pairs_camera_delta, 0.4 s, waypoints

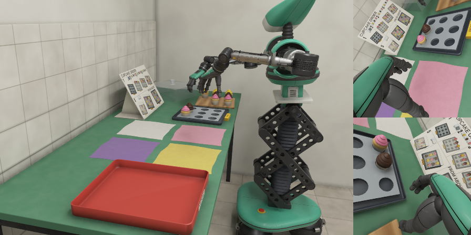R 131 -185 2113, -3 95 30, -86 13 -49, 69, tips 15 4 124, 23 89 125, 6 89 125, -9 41 66, -21 39 60. L 174 -120 1548, -1 95 30, 52 26 -81, 96, tips 15 12 123, 21 -106 124, 4 -106 125, -13 -107 122, -28 -104 102. Base. Camera 585, 2 -95 -30

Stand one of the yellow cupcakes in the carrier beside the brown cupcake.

R: position x=+53 y=-48 z=+152 rotation rx=+0.0 ry=+0.1 rz=-0.2 grip=+1 thumb thumb_x=+0 thumb_y=+0 thumb_z=+0 index index_x=+0 index_y=+0 index_z=+0 middle middle_x=+0 middle_y=+0 middle_z=+0 little little_x=+0 little_y=+0 little_z=+0 | L: position x=+0 y=+0 z=+0 rotation rx=-0.1 ry=+0.0 rz=+0.0 | base forward=+0 left=+0 turn_left=+0.0
